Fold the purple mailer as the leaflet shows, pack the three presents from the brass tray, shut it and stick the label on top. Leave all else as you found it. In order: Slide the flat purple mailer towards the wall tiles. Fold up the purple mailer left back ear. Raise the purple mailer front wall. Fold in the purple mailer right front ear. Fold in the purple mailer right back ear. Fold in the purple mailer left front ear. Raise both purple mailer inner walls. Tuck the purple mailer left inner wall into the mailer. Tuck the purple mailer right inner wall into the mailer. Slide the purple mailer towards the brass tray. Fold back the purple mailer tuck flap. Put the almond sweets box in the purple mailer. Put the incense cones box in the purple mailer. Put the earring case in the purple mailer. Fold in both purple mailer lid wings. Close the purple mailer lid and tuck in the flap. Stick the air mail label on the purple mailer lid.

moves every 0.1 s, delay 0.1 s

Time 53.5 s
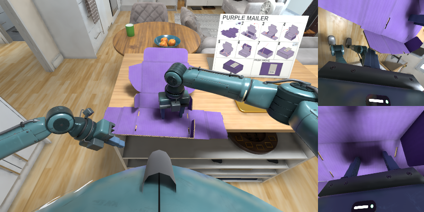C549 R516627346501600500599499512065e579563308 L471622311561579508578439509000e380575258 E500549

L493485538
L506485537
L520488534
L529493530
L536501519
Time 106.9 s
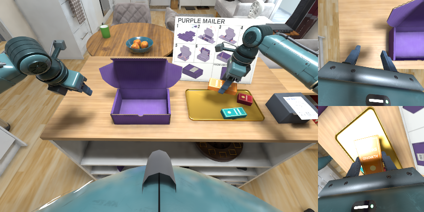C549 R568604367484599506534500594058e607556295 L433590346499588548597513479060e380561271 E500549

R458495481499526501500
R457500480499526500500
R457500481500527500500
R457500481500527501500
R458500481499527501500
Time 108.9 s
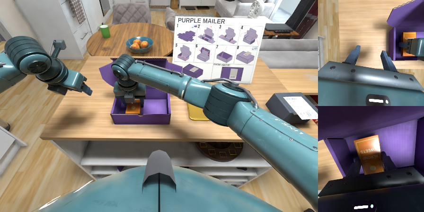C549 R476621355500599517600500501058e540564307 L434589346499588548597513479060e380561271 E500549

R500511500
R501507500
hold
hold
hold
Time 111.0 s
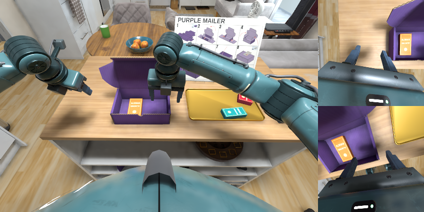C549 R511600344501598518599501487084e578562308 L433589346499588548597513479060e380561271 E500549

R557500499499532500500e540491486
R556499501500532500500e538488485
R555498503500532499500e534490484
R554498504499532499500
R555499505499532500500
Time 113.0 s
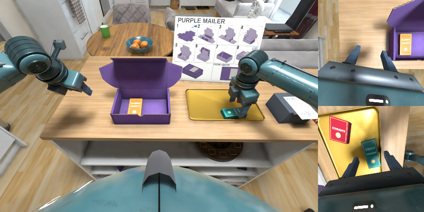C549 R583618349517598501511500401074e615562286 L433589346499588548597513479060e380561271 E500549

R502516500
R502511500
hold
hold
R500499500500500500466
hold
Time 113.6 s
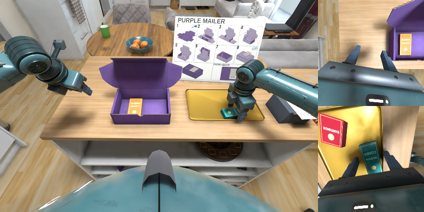C549 R584625349518598502511500401074e614564285 L433589346499588548597513479060e380561271 E500549

hold
hold
hold
hold
R500502500
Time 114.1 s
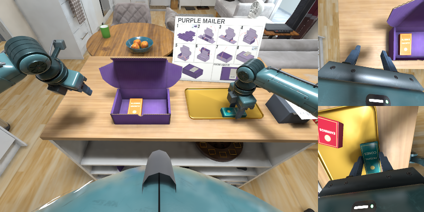C549 R584624349518598502511500401046e615564285 L434589346499588548597513479060e380561271 E500549

hold
hold
R500502500500500500490
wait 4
R500478500501496500500
R499454501501492500500
R497446501500485500500
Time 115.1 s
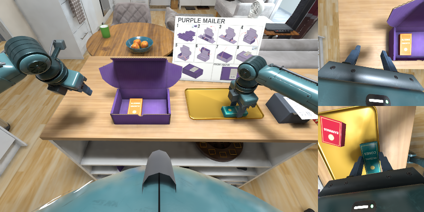C549 R584618349518598503514501401045e615563285 L433589346499588548597513479060e380561270 E500549

R492456500499478500500e504481503
R481468499500475500500e500484506
R471476499500475500500
R463486498500474500500
R460495498500474500500
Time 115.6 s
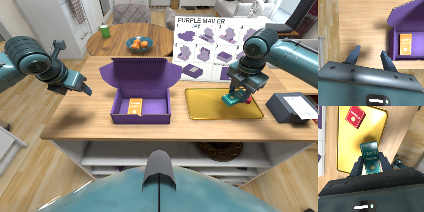C549 R575599349515598509552500415045e616555288 L433589346499588548597513479060e380561271 E500549

R459500498500474500500
R458501498500474500500
R457501498500474500500
R457501498500475500500
R458501498500475501500
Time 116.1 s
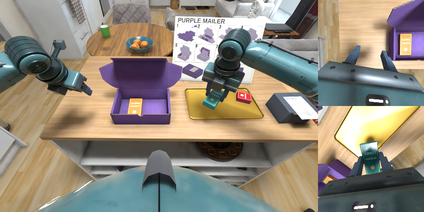C549 R553599348509598515586500448045e608556295 L433589346499588548597513479060e380561271 E500549

R458501498500474501500
R458501498500474500500e478498515
R456501499500476500500e475497516
R452501501500480500500
R447501504500486501500
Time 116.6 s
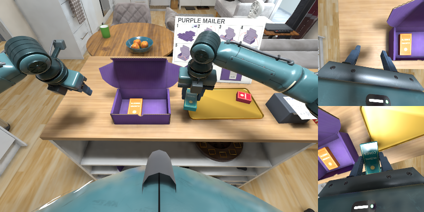C549 R530600347502599517600500491045e596556303 L433589346499588548597513479060e380561271 E500549

R442501510500493501500
R441503515
R443511516
R450522515501500500500
R469540510e466512500
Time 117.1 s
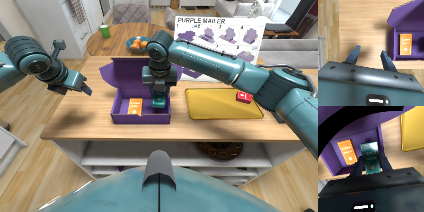C549 R500603353500599517600500501045e570557311 L434589346499588548597513479060e381561271 E500549

R487551505
R498542502
R501524500
R501513500
R501512500
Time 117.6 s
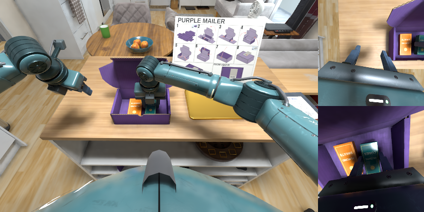C549 R494621355500598517600500501045e560564309 L434589346499588548597513479060e380561271 E500549

R500507500
hold
hold
hold
R500501500500500500515
R500502500
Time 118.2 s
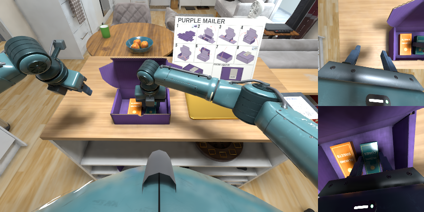C549 R494624355500598517600500501045e560566309 L433589346499588548597513479060e380561271 E500549

hold
R500497500
R500480500
R501461499500500500518
R505449490e513477507
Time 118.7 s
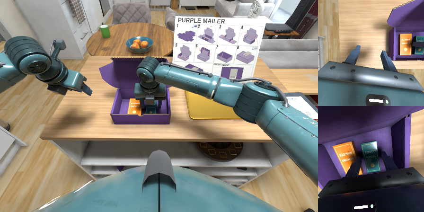C549 R494619355500598518600500501064e560565309 L433589346499588548597513479060e380561271 E500549

R513448481
R532463478
R550481480
R561494485
R564499491499499499500e559498481
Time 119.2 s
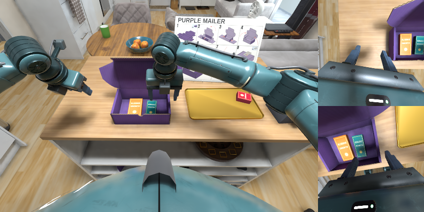C549 R510600346499598518600501501078e576557310 L433589346499588548597513479060e380561271 E500549

R564501499499495499500
R564501508499489500500
R563500515499481500500
R561500518500476500500
R560500520501474500500
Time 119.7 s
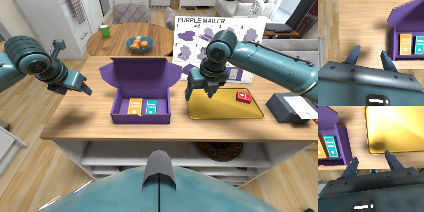C549 R543600349496599517598500521078e603556298 L433589346499588548597513479060e380561271 E500549

R560500520500473499500
R560500520500473499500e520489483
R560499520501473500500e515491487
R560499520501473500500e511494489
R560500519500473499500
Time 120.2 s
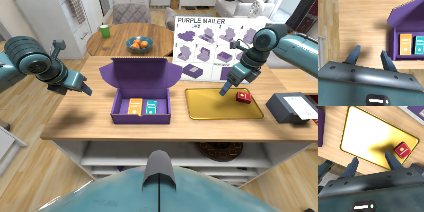C549 R574600360488598513576501564078e617552288 L433589346499588548597513479060e380561271 E500549

R560500519501473499500
R557503519501473500500
R547517517501478500500
R534529515500484499500
R517524509500491498500
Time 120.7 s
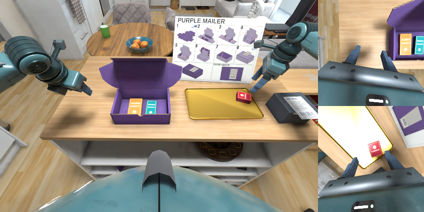C549 R603604369483598507542501591078e615551290 L433589346499588548597513479060e380561271 E500549

R505509504
R500501500
hold
R500501500500500500500
hold
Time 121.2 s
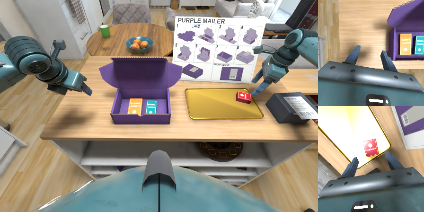C549 R606608370484599506537500593078e612552292 L434589346499588548597513479060e380561271 E500549

R494510503
R484529506500499500500
R482538507500498500500
R488530505
R495520502
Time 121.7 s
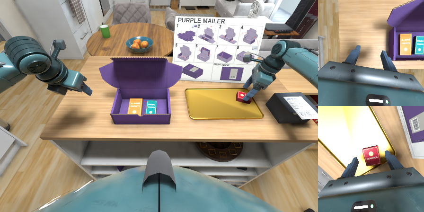C549 R600619372484598506535500594078e608557294 L434589346499588548597513479060e380561271 E500549

R497517501
R498514501
hold
hold
hold
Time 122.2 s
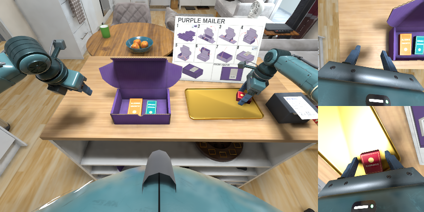C549 R599626373484598506535500594078e605560296 L434589346499588548597513479060e380561271 E500549

R500500500500500500466
hold
R500500500
hold
hold
hold
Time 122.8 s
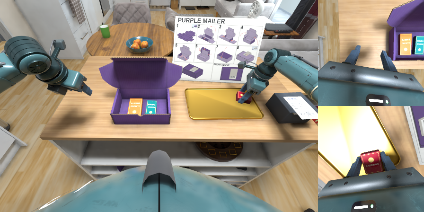C549 R599626373484598506535500594051e605560296 L433589346499588548597513479060e380561271 E500549

hold
hold
R500500500500500500493
R500500500500500500504
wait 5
R500474500500501500500e508487499
R498449500500503500500e515475495
R490438497500511500500e518474492
R478447493499519500500
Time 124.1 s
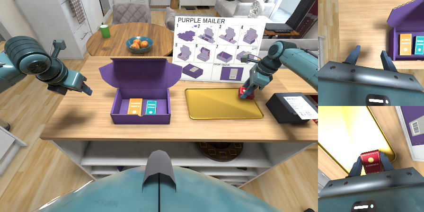C549 R599615373484598507537500593049e608555295 L433589346499588548597513479060e380561271 E500549

R462465489499524500500
R448483485500525500500
R441495482500525501500
R440500481499525501500
R439501481499526501500
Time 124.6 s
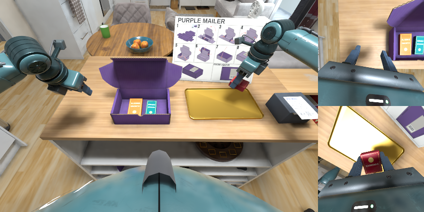C549 R578599367489598513571499571049e613551291 L433589346499588548597513479060e380561271 E500549

R439501482499526501500e485503513
R440501482500525501500
R441501482500525500500
R440501481499526500500
R440500482499525501500
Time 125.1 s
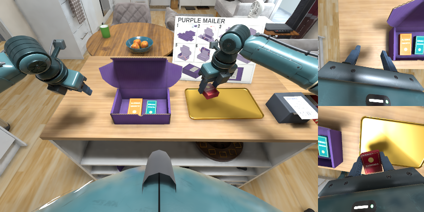C549 R546600357495598517595499532049e605554298 L433589346499588548597513479060e380561271 E500549

R439500487500519501500
R438501492500514500500e451500522
R438501500
R437500507
R437501510500500501500
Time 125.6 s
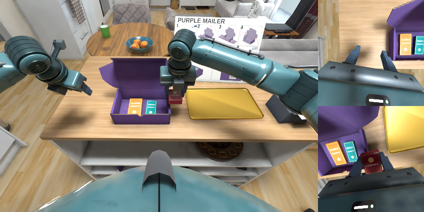C549 R514600351500599517600499501049e580555309 L434589346499588548597513479060e380561271 E500549

R438501512
R439505512
R442512512
R459531508
R478546505e472514491
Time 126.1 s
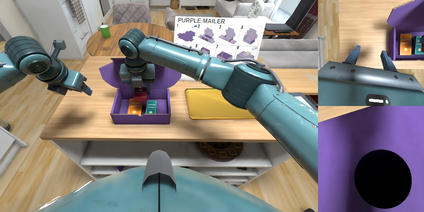C549 R482603357500599517600500501049e547554311 L434589346499588548597513479060e380561271 E500549

R493540503
R499523502
R501514501
R502512501
R501507500
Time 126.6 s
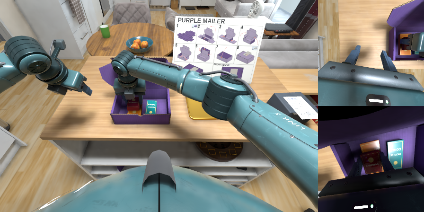C549 R476619358500598517600500502049e539560308 L434589346499588548597513479060e380561271 E500549

hold
R500500500
hold
R500500500500501500515 L500498500500500500480
R500501500 L500487500
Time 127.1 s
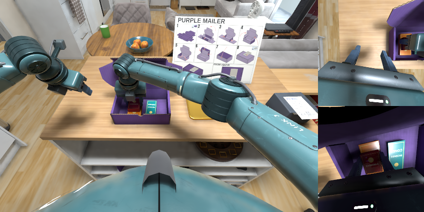C549 R476621358500598517600500501050e539560308 L433589346499588548597513479060e380561271 E500549

L500474500
R500501500 L501467500
R500497500 L501467501
R500480500 L502470504499501500500
R501462497500500500476 L503473507499504500500
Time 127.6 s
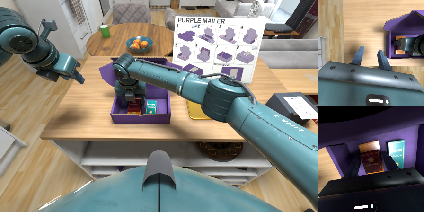C549 R476620358500598517600500501064e539560307 L434575347499588548597513479040e381558274 E500549

R503455481 L505480508498509501500
R508458465 L506486508497513501500
R524464463e541492508 L507491510496516501500
R541470470e550494506 L507493511496516502500
R553475478e556496502 L508495512496516502500
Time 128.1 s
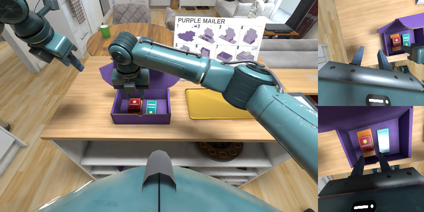C549 R483599346499598518600500501040e551555312 L437567351507590543590513459040e385555281 E500549

R556479482499498499500e555496498 L509496512496516502500
R554481485499487499500 L508498512496516501500
R548482488499475499500 L508498512496516501500
R543478492499468500500 L508498512496516502500
R538473498499467500500 L507498512496516502500
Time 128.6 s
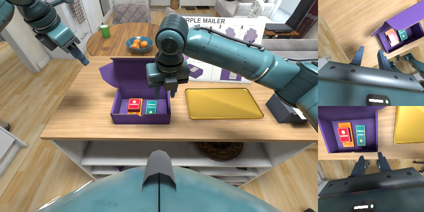C549 R509587337496598517597500524040e580552310 L441565357515593532574511433040e391552288 E500549

R530466506500467499500 L507499512496516502500
R522461513500467499500 L507498513496516501500
R515460521500467500500 L507498512496516501500
R512464528500467500500 L507499512496516502500
R506476537500467499500 L508500512496516502500
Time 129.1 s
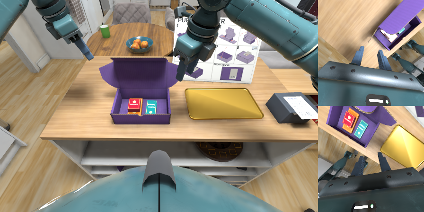C549 R522568344487598512566500575040e592544307 L445564364520596520550507414040e398549296 E500549

R502488544500467500500e481475508 L508501512496515502500e515485511
R498498548500467500500 L507504511496515501500e514483511
R497503549501468500500 L506506509496515501500e514488509
R494518541501473500500 L506513505497514501500
R493528532502479500500 L504517503498511501500
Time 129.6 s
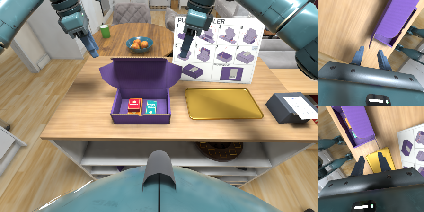C549 R522565367482598501513501599040e580534311 L449566369521598506524501403040e407543302 E500549

R495523518502488500500 L502513501
R498510507
R500502501501500499500 L501500499500500500500
hold
R499502500 L501501500
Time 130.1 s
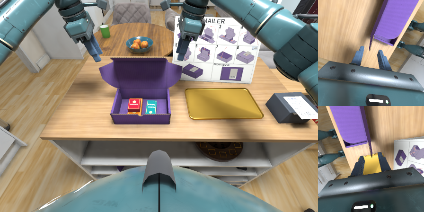C549 R521572373483598500499500600040e571536313 L450570370521598503516500401040e409544304 E500549

R499510500500502501500 L503509500501499500500
R498519499501504501490 L505519499501497500490
R497528499 L506528500
R495530500500501500464 L506530501500499500464
R496521500 L504521501
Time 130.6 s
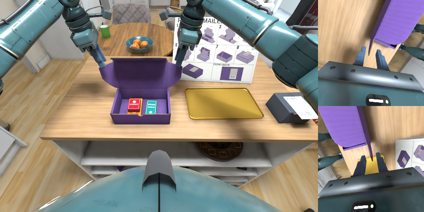C549 R520580373482598501502499600026e573540313 L452579370521598505519501402026e408548303 E500549

R498508500
hold
hold
hold
R500500499500502501500 L501500499500498499500
R500499496501513503500 L502500497501489497500
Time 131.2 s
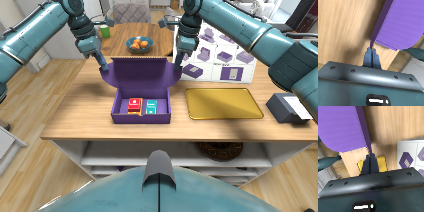C549 R519584373482598501502500600002e572543313 L453583370521598505519501402002e409551302 E500549

R499499493502525506500e525507494 L503500494502478495500
R498500491502531509500e530507492 L504500493504472493500
R497500491503532509500e528508491 L504500492504471493500
R495500492504532508500e523510491 L505500492505471493500
R495500492505532508500 L505501493506471493500
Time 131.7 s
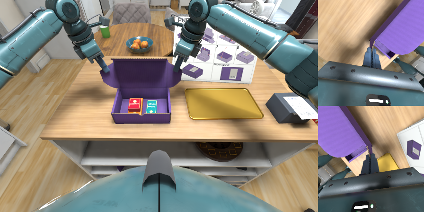C549 R518584369477596513542498591002e583546310 L454583367524596517554502416002e402555297 E500549

R494500492506532509500 L506501493507472493500
R493500492507532508500 L506501493507472494500
R493501492507532507500 L507501493507471495500
R492501492507532506500 L508502493507471496500
R492502492506532505500 L508503493506471496500
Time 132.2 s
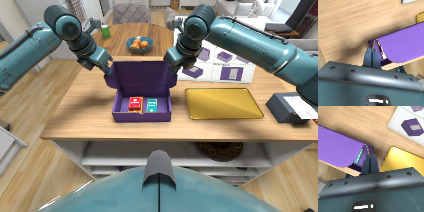C549 R515584365481590538585496553002e589550307 L457583363517590540589504454002e397560292 E500549

R491502492506532505500 L508503493506471496500e507506503
R491503492507531505500 L508504493507471496500e509507504
R491503492509530506500 L508504492509473496500e510509504
R493506489513521505500 L506507490513481497500
R496508487516512503500 L504510487516489498500
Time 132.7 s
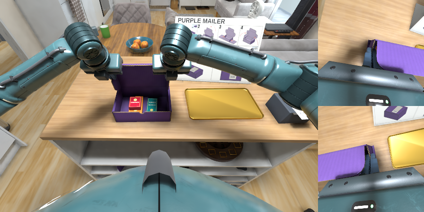C549 R511586361501583556600500498002e581553309 L461584359498583556600499504002e400564293 E500549

R498510485518506502500 L502512486518495499500
R499512485518503501500 L501513485519498500500
R499513486519500500500e503513495 L500515486519500500500
R500514487519499499500e502511496 L500516487519501501500
R500515488519499499500 L500516488519502502500
